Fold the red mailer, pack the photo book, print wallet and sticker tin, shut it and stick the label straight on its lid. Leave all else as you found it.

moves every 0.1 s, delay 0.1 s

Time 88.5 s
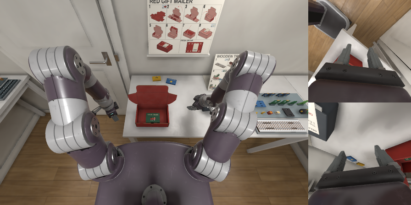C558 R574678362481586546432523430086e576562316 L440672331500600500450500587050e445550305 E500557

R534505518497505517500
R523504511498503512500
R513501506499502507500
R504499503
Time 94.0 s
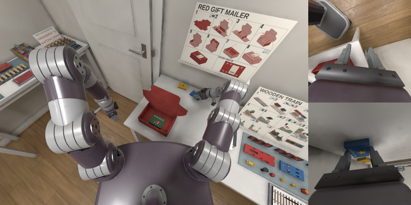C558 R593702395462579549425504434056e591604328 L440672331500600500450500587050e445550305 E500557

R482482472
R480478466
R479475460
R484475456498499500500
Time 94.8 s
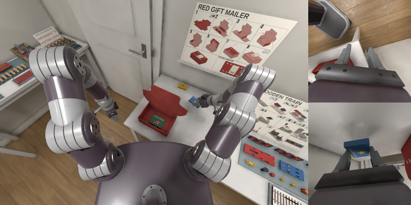C558 R583685367463580547424504435056e590575318 L440672331500600500450501587050e445550305 E500557

R512485462496500500500
R509489471
R505494482498500500500
R502497492
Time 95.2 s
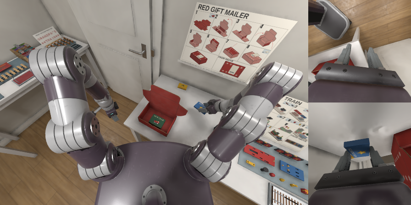C558 R588679351464582543424501435056e594566309 L440672331500600500450500587050e445550305 E500557

R501498497
hold
hold
R495498488499500499500
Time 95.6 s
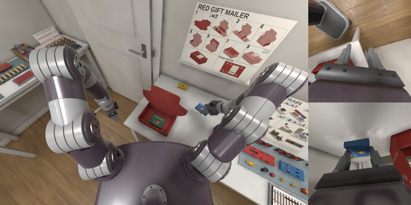C558 R589679349463583542424500435056e594566307 L440672331500600500450500587050e445550305 E500557

R490497475498501498500
R484495460497501497500
R479495451496501497500
R473495449496500497500
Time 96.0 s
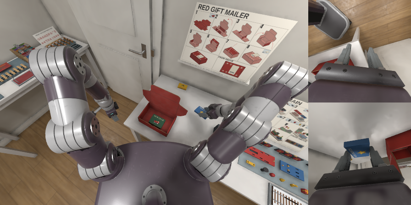C558 R585678339466585541424501436056e593562303 L440672331500600500450500587050e445550305 E500557

R468495453496499497500
R459495463497496498500e479491490 Le500500501
R450497473498492499500
R444497482499490500500
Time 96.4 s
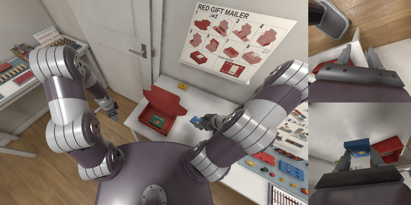C558 R572676321470588536424501435056e587556298 L440672331500600500450500587050e445550306 E500557

R444497490500490501500
R444498501501491502500
R446499511501491503500
R447499520502492504500
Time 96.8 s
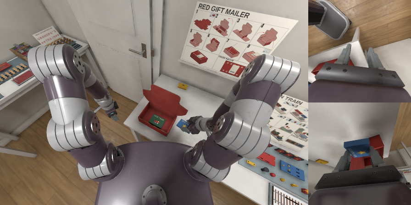C558 R549675317465588531434501425056e571555303 L440671331500600500450500587050e445549306 E500557

R449500525503493504500
R449500526503493504500
R449501527503493505500
R454510525504494505500
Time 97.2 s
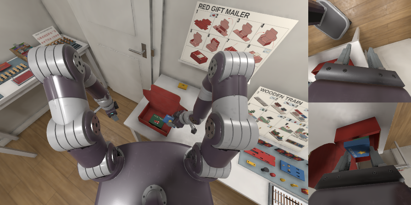C558 R527675327458586529442500418056e551556310 L440671331500600500450500587050e445549305 E500557

R461522521504495506500
R476535513504497505500
R490542505503499504500
R499535500502500503500
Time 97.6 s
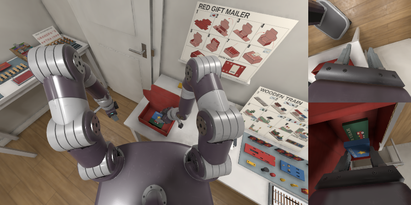C558 R511684336450582530449500414056e540568319 L440671331500600500450500587050e446549305 E500557

R501524499
R500516499501500501500
R500511499
R500506499
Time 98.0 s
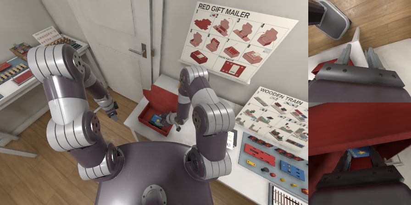C558 R510696336448580531449500414056e539582325 L440671331500600500450500587050e445549305 E500557

hold
hold
R501499500500500500500
hold
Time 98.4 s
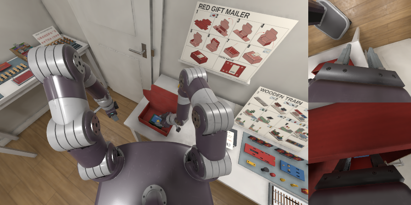C558 R510698336448579532449501414056e540583326 L440671331500600500450500587050e445549306 E500557

R500499499
hold
R500499499500500500516
hold
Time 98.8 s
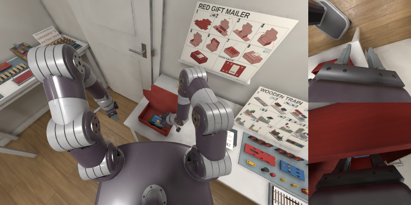C558 R510697336448579532449501414056e540583326 L440671331500600500450500587050e445549305 E500557

hold
hold
hold
R502490498499500500500
R504477496
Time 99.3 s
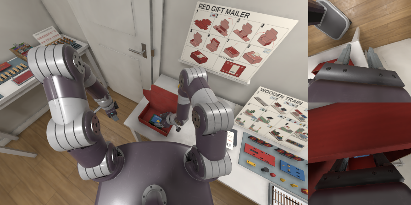C558 R510697336448579532449501414072e540583326 L440671331500600500450501587050e445549305 E500557

R509460493499501500500
R516450490499502499500
R530459483497505497500
R545477475495508495500
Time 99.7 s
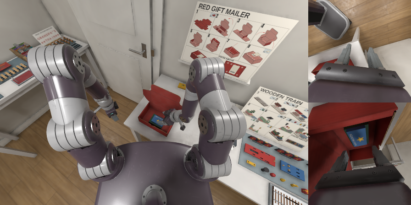C558 R516680333450581532447500415072e544567318 L440671331501600500450501587050e445549305 E500557

R554489471494510494500
R557495469494511494500e542486472 Le500500501
R558497471495512493500e539488466
R559498473495513491500e532488460 Le500500500
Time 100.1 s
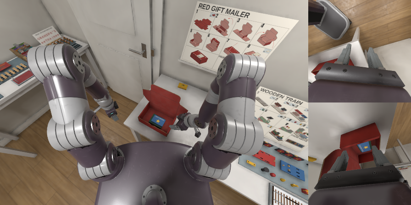C558 R538675321461587532435499424072e560557307 L440671331501600500450501587050e445549305 E500557

R560499487496516488500e518490465 Le500500501
R560501506498519484500e504494477 Le500500502
R559503522497521482500e496498490 Le500500502
R557505531496523483503
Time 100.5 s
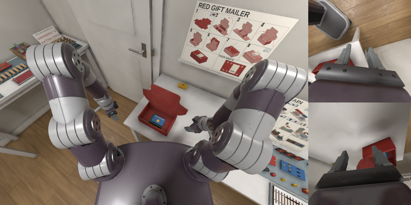C558 R564675319486593535419509442072e569552294 L440670331500600500450500587050e445548306 E500557

R545506542496523489500
R531507551497523495504
R516508559498522500500
R502509562499520504504
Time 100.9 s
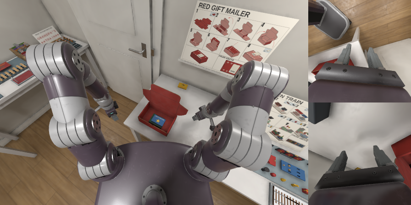C558 R580678338508595530406517471080e567556299 L440670331500600500450500587050e445548306 E500557

R495510563500519506500
R493511561500519505504
R488513560501519505500e490525537
R482513559502518504500e486529533
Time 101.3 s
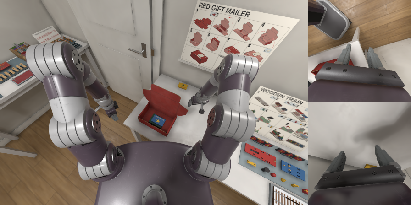C558 R578683364508596526400509498088e566564317 L440671331500600500450500587050e445548306 E500557

R477515558503518503500
R474517556504518503505e488521516 Le501503495
R473517554505518502500
R473517551504517501500
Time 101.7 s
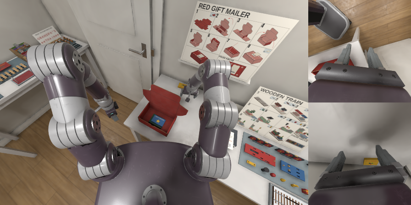C558 R569690388510596527403503525093e559577329 L440671331500600500450500587050e445548306 E500557

R478513542504513501500
R485509527504508501500
R492504514503505501500
hold
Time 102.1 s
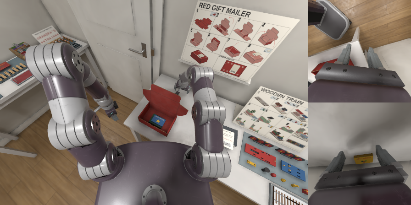C558 R561695403514595529409501541093e552591336 L440671331500600500450500587050e445548305 E500557

hold
hold
R500499500
hold
R501500502
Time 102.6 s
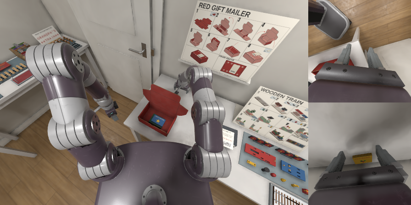C558 R561695404514595530409500542093e551592337 L440670331500600500450500587050e445548305 E500557

R503503508503500499500
R506506515505500498500
R508508521506500497500
R509508522506500497500
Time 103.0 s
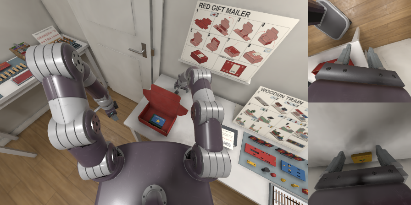C558 R562697408515593533409500542093e552596337 L440670331500600500450500587050e445548305 E500557

R509507520505499498500
R508505518504499499500
R507503517503500499500
R507503515503500499500
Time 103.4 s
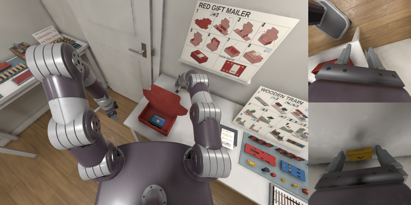C558 R566700416518591539409500541093e553605339 L440670331500600500450500587050e445548305 E500557

R506502513
R505501511
R503500505
hold
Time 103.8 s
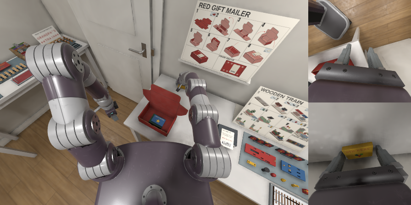C558 R568701422519590541409500541093e554613339 L440670331500600500450500587050e445548305 E500557

R500499499501500499483
R500499499
hold
hold
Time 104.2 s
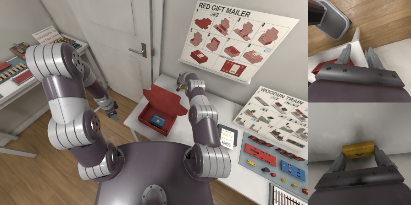C558 R568702423519589541409500542079e554614340 L440670331500600500450500587050e445548305 E500557

hold
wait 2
R498497494
R495493487
R493488477499500501500
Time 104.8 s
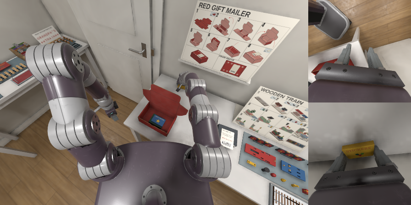C558 R568701421519589541409500542079e554613339 L440670331500600500450501587050e445548305 E500557

R493485469497500502500
R495482461494500503500
R498481455492499503500
R504481451491496502500
